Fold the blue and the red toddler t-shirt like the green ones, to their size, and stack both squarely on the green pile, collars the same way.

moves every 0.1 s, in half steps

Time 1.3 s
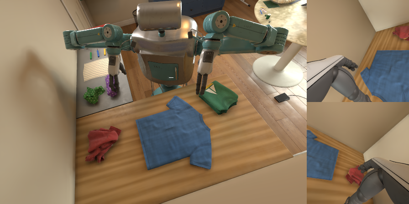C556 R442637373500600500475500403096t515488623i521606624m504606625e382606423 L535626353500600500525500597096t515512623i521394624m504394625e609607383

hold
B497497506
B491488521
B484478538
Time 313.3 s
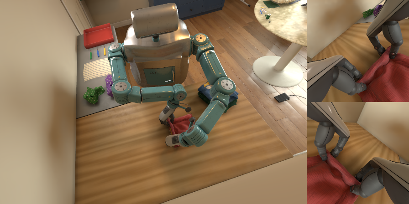C556 R499701340516598489408511461005t515531625i521551626m504551626e445640358 L505700313510598516599489504007t516470625i522448626m504448627e566652360

Lt502473491i498516493m501508495
Lt504460483i497525488m501512492
Rt505542479 Lt505457478i497527485m501514491
Rm498485492 Lm501514492
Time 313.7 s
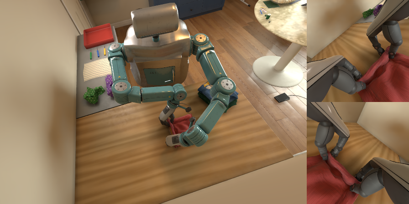C556 R499701340516598489408511461004t515532625i522551626m507551626e445640358 L505700313510598516599489504003t516467625i522449626m504448626e567652360

Li497527485
R500502500i496472484 L500502500i497528485
R501492502t506543478i496471484 L502492500t505458478
R505478503m502484491 L506478501m504514493
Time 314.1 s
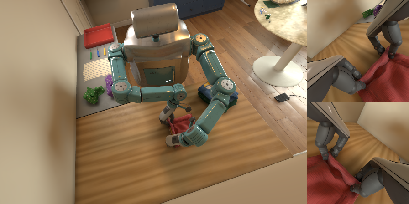C556 R499700340516598490408511461004t514532625i521551626m503552626e445640358 L505700313510598516599489504002t515466625i521450626m501449625e567651360

R511462505 L512462503t505457478i497528484e514476501
R516450504 L514450503e516470502
R516446504 L516446502i496528484e516470502
R517448504 L518448502m503515492
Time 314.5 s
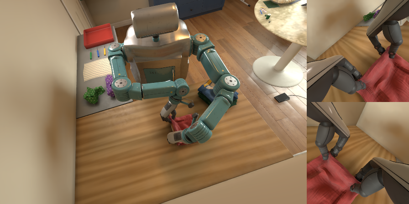C556 R502690341516598490408510461004t515533625i521551626m505552626e447635358 L508690314510598516599489504002t515467625i521450626m503449626e570646360

R520448503500498502500e522460510 L522448503500496502500
R524450504500494502500e525446514 L524448504
R528452505500494502500e527450517 L528450505500496502500
R526452502500494502500e529456517 L528452503500494502500
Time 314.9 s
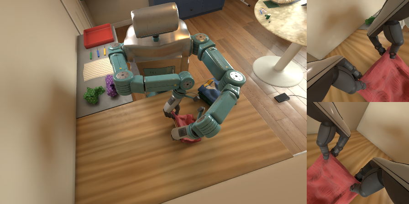C556 R507680342515598490409509459004t515533625i521551626m505552626e452625361 L513679314508598516599490507002t516467625i522450626m503450626e575641361

R525452500499494504500e526458519 L531454499501494504500
R523452497500494502500e524462518 L531454499501494504500
R517452496500492502500e517466516 L531450499499492504500
R512452493497488503500e508462516 L529450499497488503500
